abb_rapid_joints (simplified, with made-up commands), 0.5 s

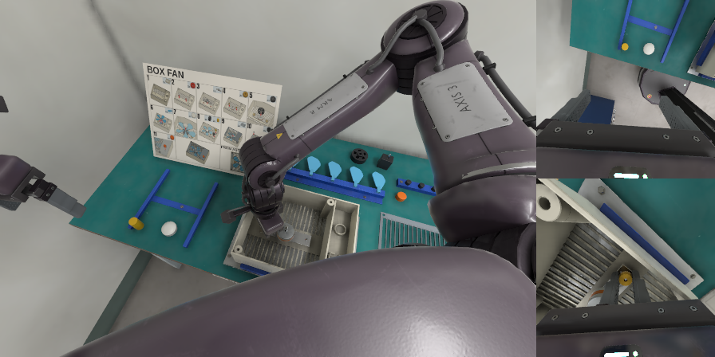R joints 97 23 -126 118 -57 -9 -99, 340 -86 39, 0 0 -100, 99 16 0, 19. L joints 150 58 -136 121 -82 28 -62, 400 287 298, 0 -1 -100, -42 -91 0, 110. Torso joints 754. Base. Camera 121 -20 651, 51 -17 -85, -32 -95 0
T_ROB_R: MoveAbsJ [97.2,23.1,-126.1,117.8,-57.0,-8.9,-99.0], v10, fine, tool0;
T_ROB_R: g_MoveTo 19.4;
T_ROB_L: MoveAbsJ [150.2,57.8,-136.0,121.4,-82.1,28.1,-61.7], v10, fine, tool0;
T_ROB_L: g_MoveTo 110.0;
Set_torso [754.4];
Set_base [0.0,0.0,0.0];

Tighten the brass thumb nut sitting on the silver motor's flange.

T_ROB_R: MoveAbsJ [90.2,26.8,-118.3,116.8,-64.2,-12.3,-46.4], v80, fine, tool0;
T_ROB_R: g_MoveTo 0.0;
T_ROB_L: MoveAbsJ [150.2,57.8,-136.0,121.5,-82.2,28.1,-61.7], v10, fine, tool0;
Set_base [-0.1,0.1,0.0];
